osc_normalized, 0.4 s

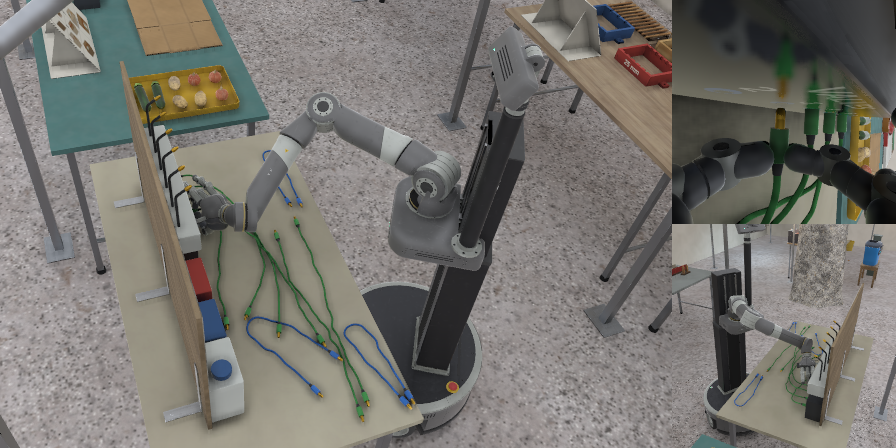R 790 66 862, 73 -45 -52, 30 -47 83, 7, tips 0 -20 158, 30 94 176, 0 10 161, -30 94 176. Base. Camera 231 1498 2454, 5 -68 -73, -98 -17 9

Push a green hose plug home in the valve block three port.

[0.037, 0.022, 0.002, -0.003, 0.004, -0.004, 1.00, 0.000, 0.000, 0.000, 0.000, 0.000, 0.000, 0.000, 0.013, 0.000, 0.000, 0.000, 0.000, 0.000, 0.000, 0.000]
